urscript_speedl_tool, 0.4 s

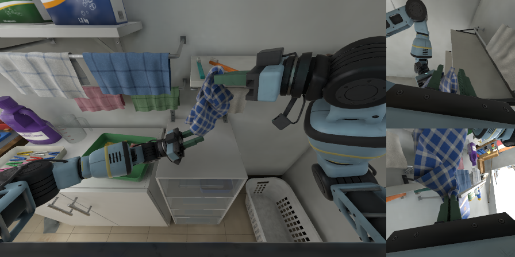R 64 118 295, -80 24 55, -57 0 -82, 2. L 22 332 324, 91 -40 10, -11 -1 99, 34. Base. Head 0 43. Camera 1398, 0 68 73, 100 0 0

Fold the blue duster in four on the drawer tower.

speedl(in_tool([0.000, 0.000, 0.000, 0.00, 0.00, 0.00]), a=5) # right
rq_move(255) # right
speedl(in_tool([-0.001, 0.000, -0.001, 0.00, 0.00, 0.00]), a=5) # left
rq_move(254) # left
set_base([0.000, 0.000, 0.000])
set_head([0.00, 0.00])
